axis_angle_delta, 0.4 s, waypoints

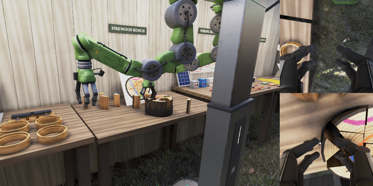R 484 -18 115, -2 -2 -100, -39 -92 2, 32, tips 19 -24 146, 18 24 146, -18 25 147, -18 -24 147. L 279 567 249, 0 0 -100, -100 3 0, 43, tips 18 29 147, 18 -30 147, -18 -29 146, -18 30 146. Base. Camera -432 888 484, 72 -65 -25, -66 -75 2

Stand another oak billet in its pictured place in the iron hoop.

right position: 0.0 0.1 5.0; gripper: 3.2; thumb: 0.0 0.1 0.0; index: 0.0 0.0 0.0; middle: 0.0 0.0 0.0; ring: 0.0 0.0 0.0
left position: -9.6 4.1 0.0; rotation: 0.02 -0.02 1.00 14.2; gripper: 4.3; thumb: 0.0 0.0 0.0; index: 0.0 0.0 0.0; middle: 0.0 0.0 0.0; ring: 0.0 0.0 0.0
base: 0.0 0.0 0.0
